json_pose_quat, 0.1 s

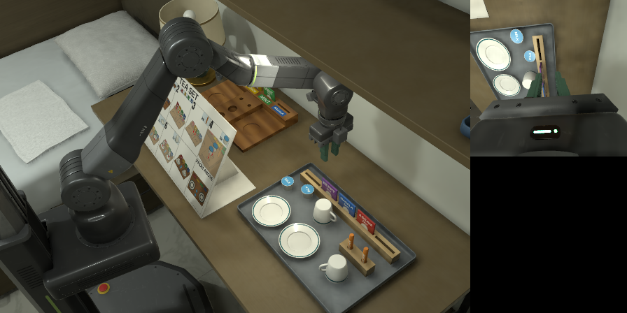R 687 -126 158, 0 0 -100, 98 19 0, 26. Base. Camera 187 -904 1126, 20 66 -72, 92 -38 -10
{"arm": {"position": [0.687, -0.126, 0.158], "rotation": [0.001, 0.636, 0.772, 0.001], "gripper": 0.026}, "base": [0.000, 0.000, 0.000]}

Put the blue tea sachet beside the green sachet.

{"arm": {"position": [0.685, -0.181, 0.157], "rotation": [0.002, 0.636, 0.772, 0.000]}}
